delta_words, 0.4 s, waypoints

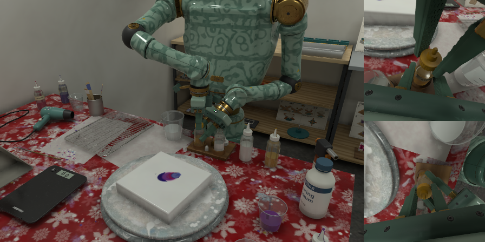R 54 511 931, 1 100 -1, 16 1 99, 29. L 54 561 931, -70 59 -42, -52 -1 86, 36. Base. Camera 623, -1 47 88, 100 2 0

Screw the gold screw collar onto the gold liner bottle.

R left 1 down 1 near 1 cw 30 open 10 L right 1 tipaway 0 close 35
